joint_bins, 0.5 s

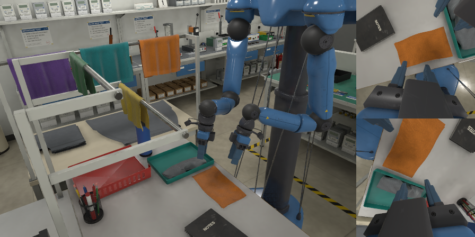R joints -31 10 102 -4 -102 -101, 467 2 150, 18 3 -98, 74 66 15, 47. L joints -27 -19 128 -10 -89 -4, 374 111 149, 39 0 -92, -45 -88 -18, 46. Torso joints 737. Base. Camera 1033 823 834, -43 -78 -45, -86 50 -5

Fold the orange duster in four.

122 157 70 141 141 74 127 123 141 102 131 128 173 124 128 128 128 128
